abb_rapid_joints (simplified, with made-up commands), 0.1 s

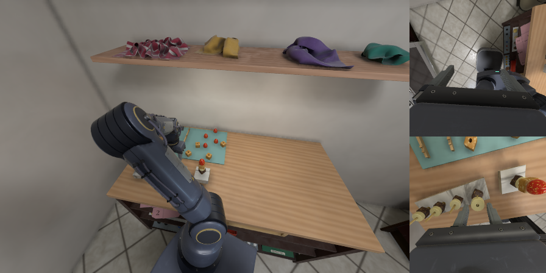R joints -28 39 -84 109 33 53 16, 351 -423 979, -1 0 -100, -99 -14 0, 41. L joints -12 3 6 78 -20 105 13, 370 246 1285, 0 0 -100, 0 -100 0, 110. Torso joints 558. Base. Head -64 43. Camera 8 -74 1576, 32 -65 -69, -90 -44 0
T_ROB_R: MoveAbsJ [-28.3,39.0,-84.2,109.1,32.6,53.3,16.3], v10, fine, tool0;
T_ROB_R: g_MoveTo 41.5;
T_ROB_L: MoveAbsJ [-11.8,2.6,5.5,77.5,-20.0,105.2,13.0], v10, fine, tool0;
T_ROB_L: g_MoveTo 110.0;
Set_torso [557.6];
Set_base [0.0,0.0,0.0];
Set_head [-64.1,43.3];

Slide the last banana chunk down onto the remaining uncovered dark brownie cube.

T_ROB_R: MoveAbsJ [-28.1,39.2,-84.0,109.0,32.7,53.3,16.3], v20, fine, tool0;
T_ROB_R: g_MoveTo 13.7;
Set_base [0.2,0.0,0.0];
